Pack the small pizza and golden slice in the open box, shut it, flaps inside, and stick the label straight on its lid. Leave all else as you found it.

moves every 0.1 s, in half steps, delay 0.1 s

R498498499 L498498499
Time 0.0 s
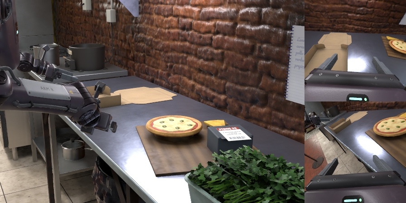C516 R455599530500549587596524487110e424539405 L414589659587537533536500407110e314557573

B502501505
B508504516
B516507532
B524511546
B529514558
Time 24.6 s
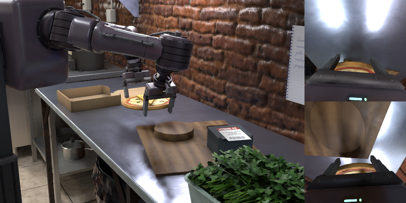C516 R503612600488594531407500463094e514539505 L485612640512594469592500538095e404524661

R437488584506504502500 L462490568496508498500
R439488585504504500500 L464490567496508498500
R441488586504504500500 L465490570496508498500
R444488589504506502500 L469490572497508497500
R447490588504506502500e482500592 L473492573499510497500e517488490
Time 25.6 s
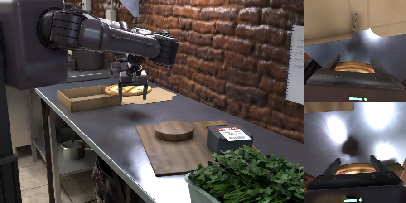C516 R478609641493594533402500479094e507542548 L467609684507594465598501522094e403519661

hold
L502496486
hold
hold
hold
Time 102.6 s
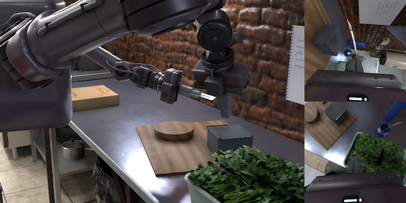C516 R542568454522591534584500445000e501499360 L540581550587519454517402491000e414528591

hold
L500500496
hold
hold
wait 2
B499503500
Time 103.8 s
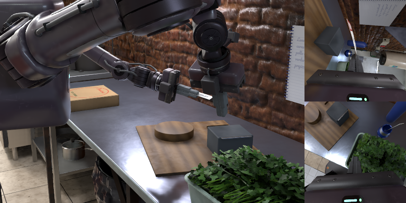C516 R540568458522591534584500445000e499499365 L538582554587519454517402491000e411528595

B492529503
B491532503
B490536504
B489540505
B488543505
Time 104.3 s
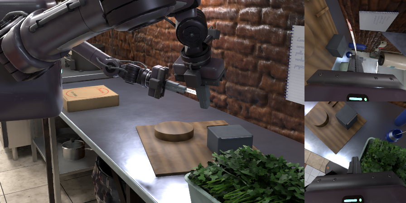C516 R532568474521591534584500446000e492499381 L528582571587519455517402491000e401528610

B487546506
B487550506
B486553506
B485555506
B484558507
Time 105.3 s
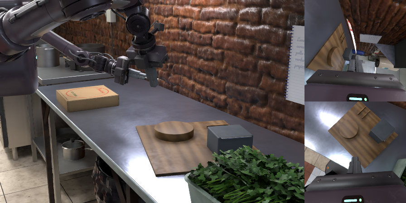C516 R500568534520591535587500451000e465499438 L491582630589519460518402492000e363528662

B482566508
L498498499 B482566507
B483566507
B482565508
B482564508
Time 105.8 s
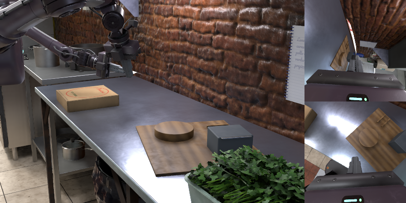C516 R479568569519591536588500453000e447499472 L467582665591519462518402493000e338528694

B482564507
B483563507
B483561507
B484559507
B485557507
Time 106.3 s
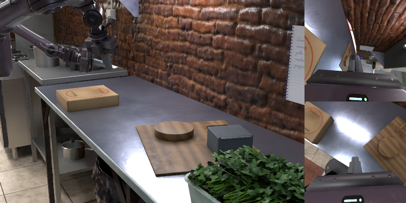C516 R458568602518591536590500456000e428499504 L443582697592519465518402493000e314528723

B485554506
B486551506
B487549506
B488546505
B488542504
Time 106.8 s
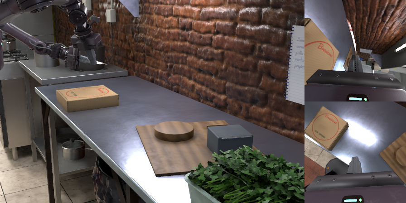C516 R439568630517591537591500458000e412499531 L423582725592519467518402494000e292528747

B489538504
B491535505
B492531504
B493527503
B494522502
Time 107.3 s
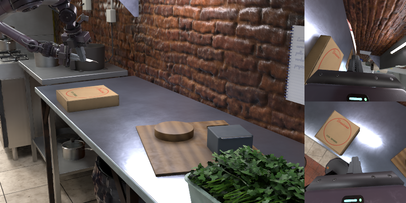C516 R426567649516591537591500459000e400499550 L408582743593519469518402494000e277528763

B495518502
B496514502
B497510501
hold
hold
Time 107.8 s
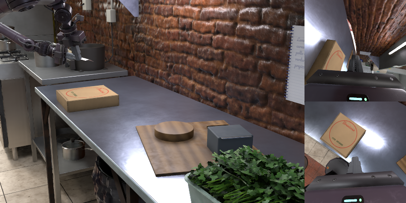C516 R420568657516591537592500460000e395499558 L401582752593519469518402494000e270528771

hold
hold
hold
hold
hold
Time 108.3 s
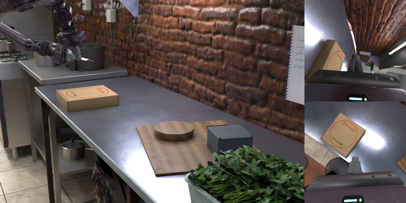C516 R420568657516591537592500460000e395499558 L401582751593519469518402494000e270528771

hold
hold
hold
R505516519502496501500 L501510472499512502500
R511534546503494499500 L502522446497528503500
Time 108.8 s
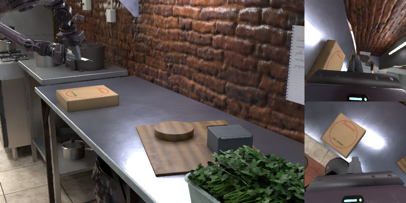C516 R420568657516591537592500460000e395499558 L401582752593519469518402494000e270528771

R518550569503490499500 L506534426496540505500
R525560583503488497500 L507542414495546507500
R525564587505488498500 L506544407495550507500
R523564587505486498500 L502542405495550507500
R522562586505486498500 L501540402495550507500e598518495
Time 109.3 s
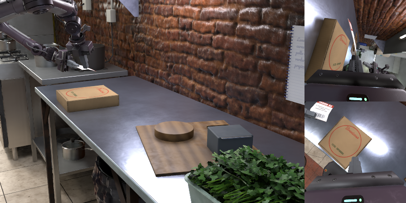C516 R425582677513590541595501469000e404503575 L403592732574521437520402491000e285532773

R521560583505488498500 L499540406495550507500
R519552572505490498500 L500534424496542505500
R514540554505492498500 L500528441498532506500
R505518528 L497512466498518504500
R499502506 L497502488
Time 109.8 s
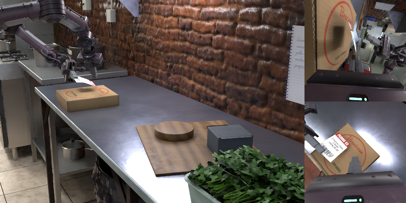C516 R431597698509589545598501479000e409511596 L404602710541521411521403487000e308537770

R497496497501500498500
hold
R500500500
R499506513 L501504498
R493516527 L501510498498500504500
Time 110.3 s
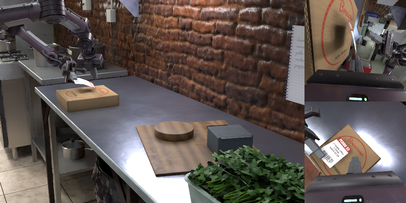C516 R431598699510588546598500480000e409512597 L403602709539520410521403487000e309538770

R485524544e497512551 L499514497497500507500
R483528554 L497516497497500507500
R482528556 L496516498497500507500
R485530550 L498518499497500507500
R489530535 L499520497497500507500
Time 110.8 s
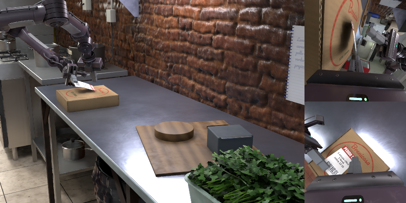C516 R428605712509588546598500480000e408516610 L403606709538520410527404490000e311540769

R492530518 L500518496497500507500
R494528508 L498518495497500507500
R497526503 L497518497497500507500
R497520503 L499514497497500507500
R497516501 L499510497
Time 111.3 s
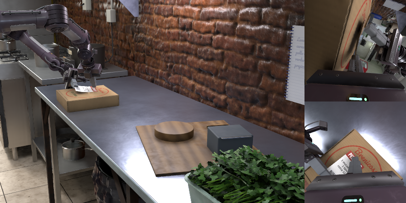C516 R426613718510588546598500480000e406521617 L403612709536520409533406493000e313544767

R496508498 L499504497499500502500
hold
hold
hold
R497502497
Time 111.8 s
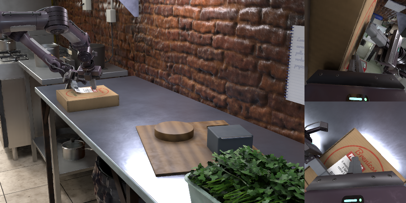C516 R426615718510588546598500480000e406523618 L403614709536519409536407494000e314546766

R497504497
R497506497
hold
hold
R497508497
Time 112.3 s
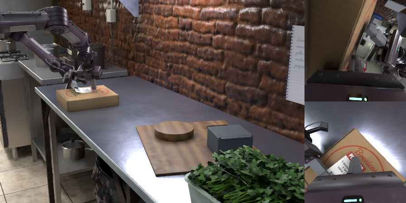C516 R425615718510588546598500480000e406523618 L403614709536519408536407494000e314546766

hold
L499500497502498501500
hold
hold
L498498499502500501516
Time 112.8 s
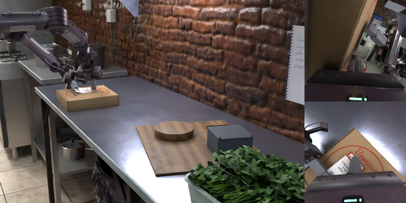C516 R425616718510588546598500480000e406523618 L403614709536519409536407494000e314546766

hold
hold
hold
hold
R499502497
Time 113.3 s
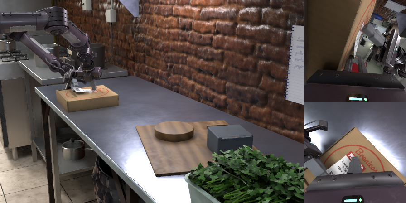C516 R425616718510588546598500480000e406523618 L404613709536520409536407494016e314545766

R499504497 L496502500
R499506497 L492500509
L489496521
L486494533501500498500
L487490536502500494500
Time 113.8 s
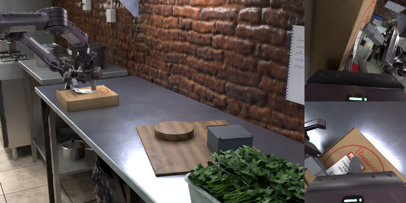C516 R425616718510588546598500480000e406524618 L402613711536520409536407494016e312545767

R499508497 L487492534509500480500
L492492529516500468500
R499506497 L494494524517500466500
L495496515514500469500
L498496506508500482500
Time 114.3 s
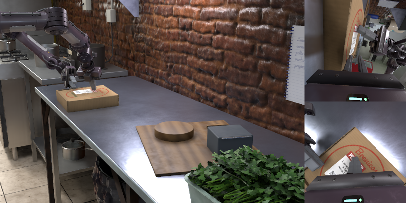C516 R425616718510588546598500480000e406524618 L400612720540521411517403485016e308542769

R499508497 L498498499
hold
R499506497
hold
R499508497
L501498498
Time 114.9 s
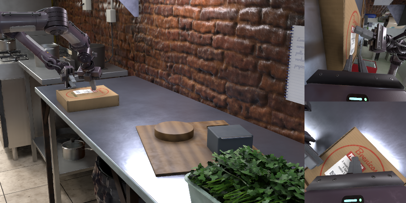C516 R425616718510588546598500480000e406524618 L399611721542521412509402481016e307541769

R499506497
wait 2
L499500497
L499502497
L499504497
hold
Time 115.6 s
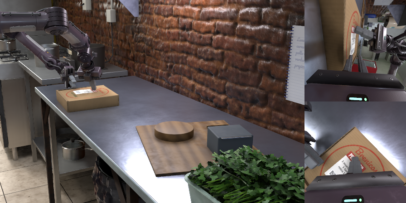C516 R425616718510588546598500480000e406524618 L399612721542521412509402481016e307542769

L499500497
L501502498
L501504498
L499502497
hold
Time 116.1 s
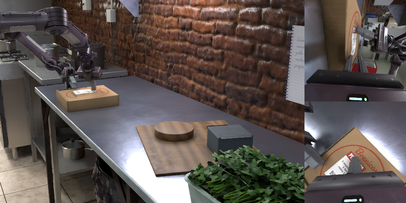C516 R425616718510588546598500480000e406524618 L400613721542521412509402481016e308542769

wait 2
R495508496 L499500497
R488508493 L499502497
R477508488 L499504497
R464508482 L499502497
R461508479 L499502497
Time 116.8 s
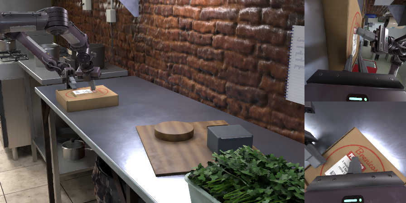C516 R424616718510588546598499479000e406523617 L400614721542521412509402481016e308543769

R461508479
R463508480 L498502499
R463508480 L500504500
R460508481
R459510480 L501504498
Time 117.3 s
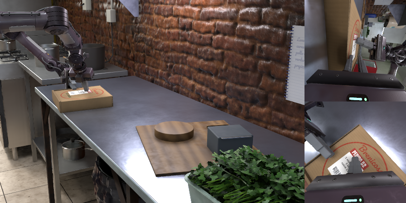C516 R416617714511588547598499479000e408523613 L399614721542520411509402481015e308543769

R460510481
R459510480
R462508481
R468508484
R477508488
